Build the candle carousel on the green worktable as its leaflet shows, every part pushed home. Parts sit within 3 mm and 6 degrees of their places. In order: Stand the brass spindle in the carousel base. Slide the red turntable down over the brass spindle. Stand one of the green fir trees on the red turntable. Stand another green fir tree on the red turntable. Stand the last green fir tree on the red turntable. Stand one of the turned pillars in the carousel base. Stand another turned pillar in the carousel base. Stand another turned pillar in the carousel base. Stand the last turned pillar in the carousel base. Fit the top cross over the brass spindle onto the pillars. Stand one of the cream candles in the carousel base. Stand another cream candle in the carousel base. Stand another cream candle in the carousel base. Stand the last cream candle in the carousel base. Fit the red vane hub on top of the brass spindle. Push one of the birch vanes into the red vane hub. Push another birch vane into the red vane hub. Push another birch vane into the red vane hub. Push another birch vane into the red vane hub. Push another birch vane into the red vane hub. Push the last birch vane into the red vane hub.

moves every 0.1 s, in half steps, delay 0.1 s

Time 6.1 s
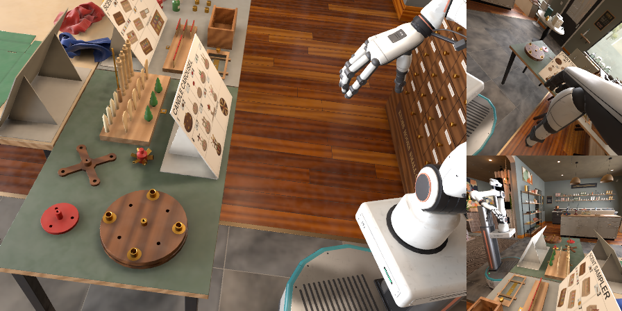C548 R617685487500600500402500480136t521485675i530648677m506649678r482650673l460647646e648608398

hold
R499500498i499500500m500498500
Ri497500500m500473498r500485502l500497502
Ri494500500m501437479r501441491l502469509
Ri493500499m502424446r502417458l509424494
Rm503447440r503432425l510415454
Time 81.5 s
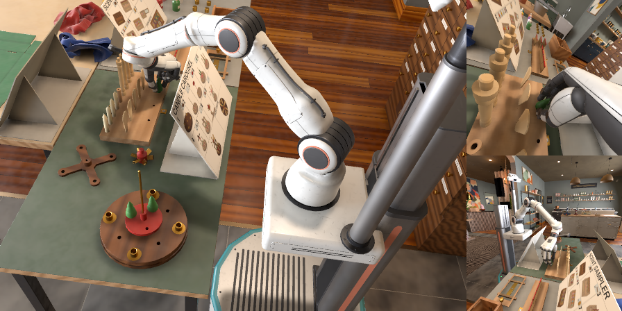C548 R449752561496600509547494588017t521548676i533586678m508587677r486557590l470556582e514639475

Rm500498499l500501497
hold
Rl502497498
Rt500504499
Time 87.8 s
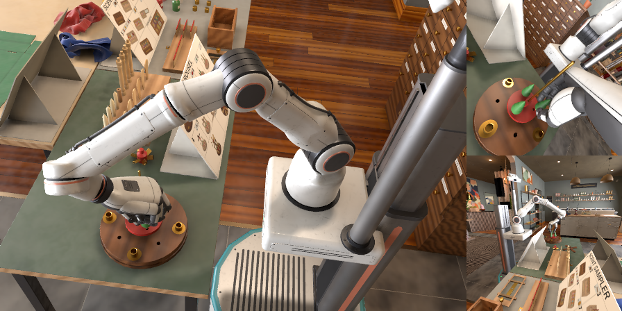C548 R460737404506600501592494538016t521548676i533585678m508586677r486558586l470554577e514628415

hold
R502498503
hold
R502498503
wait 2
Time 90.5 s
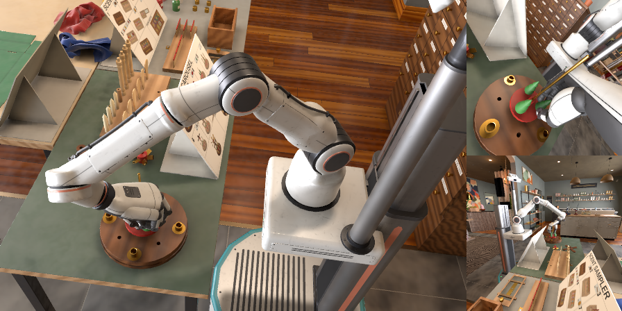C548 R460743404506600502592493538016t521549676i533585678m508587677r486558586l470554577e512631414

R502496503t499500500i500499500m500499500
Rt500499500i500501500m500501500
Rt500498500i500502500m500502500
Rt500498500i500503500m500503500
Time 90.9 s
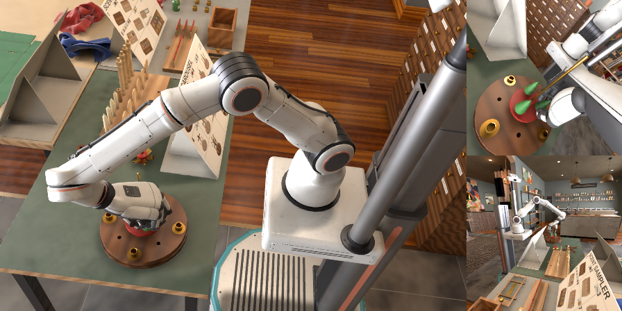C548 R460742405506600502592494538017t521547676i533585678m508587678r486558586l470554577e512630414

R501494502t500497500i500504500m500503500
R501474502t500495500i500506500m500505500r500500503l500500502
R501452502t501494500i500506500r500498504
R500426497500498500500t501495501m500503500r500498504l500501505
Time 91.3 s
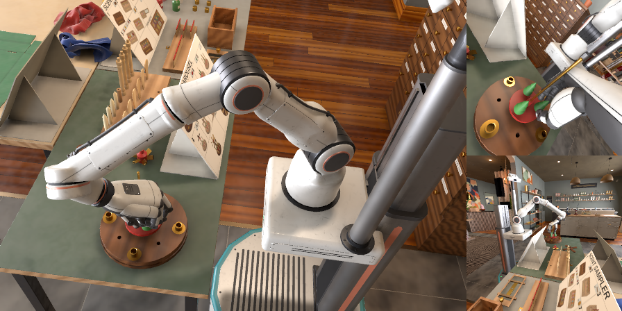C548 R460739405506600502592494538027t521543676i533591678m508592678r486558588l470554578e513630414

R500410490497494500500r500500503l500501504
R495402476494486502500r500500503l500501504
R490400463491478504500
R485404459486470505500l500501502
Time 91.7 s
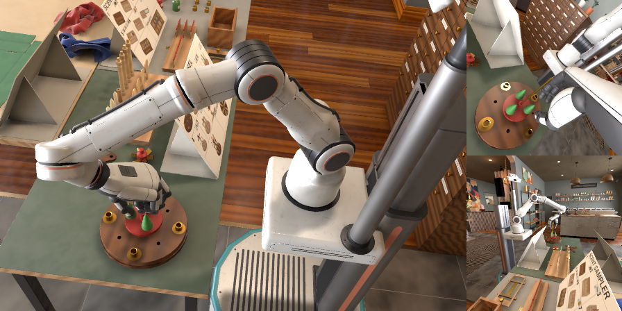C548 R459722402505600500590496543033t521539677i533594678m508594678r486557592l470555583e519624415

R482414468485466506500
R480424485486466505500
R475432503486466505500
R467444526486466505500
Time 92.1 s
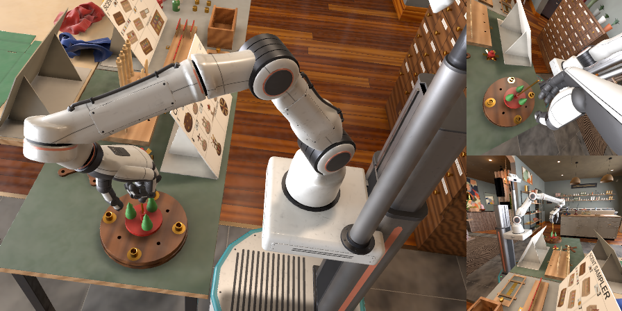C548 R454701395502599488576506565033t521539677i533594678m508594678r486557593l469556585e525620415

R462454550488464504500
R456464573490464503500
R455472589492466503500
R456478600494466502500
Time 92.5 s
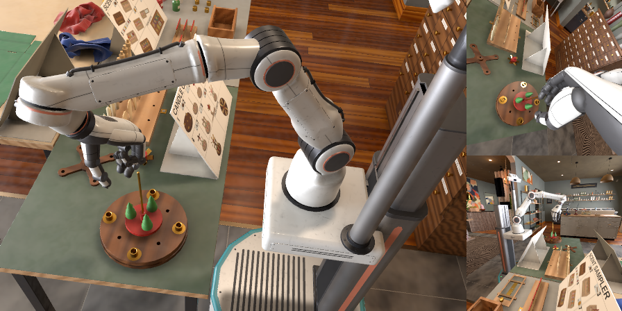C548 R446693404504598481558514580033t521539677i533594678m508594678r486557593l469556585e526618419

R458484603496468501500
R462490606496472501500
R464492607497474500500
R466494610497474500500
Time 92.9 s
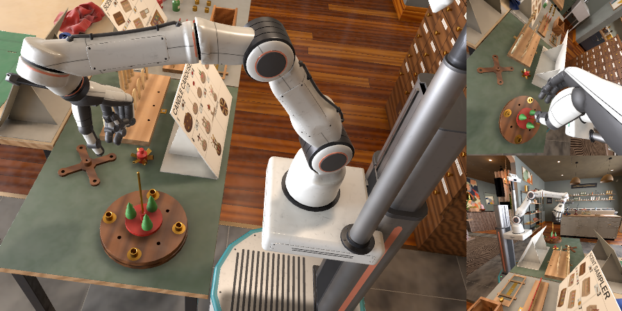C548 R437690425510597477537518591033t521539677i533594678m508594678r486557593l469556585e525618426

R469496611497474500500
R470498610497476500500
R472498609498478501500
R472500609497478502500
